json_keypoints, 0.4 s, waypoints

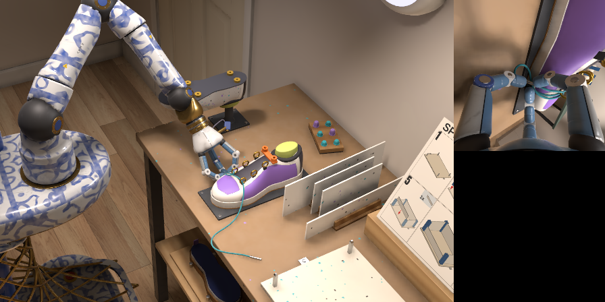R 502 -188 24, 26 -65 -72, -19 -76 62, 13, tips 0 -14 132, 13 8 132, -13 7 133. Base. Camera -128 -1460 1313, 34 69 -65, 90 -43 2
{"arm": {"points": [470.3, -110.3, 109.7, 504.8, -175.2, 13.4, 498.4, -200.5, 33.9], "thumb": [0.0, -14.2, 132.4], "index": [12.8, 7.6, 132.2], "middle": [-12.6, 7.4, 132.6]}, "base": [0.0, 0.0, 0.000]}

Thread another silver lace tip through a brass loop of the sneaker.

{"arm": {"points": [465.4, -124.4, 170.0, 499.0, -175.4, 65.3, 494.7, -203.4, 82.9], "thumb": [0.0, -14.2, 132.0], "index": [12.6, 7.7, 132.2], "middle": [-12.6, 7.7, 132.3]}, "base": [0.0, 0.1, 0.000]}
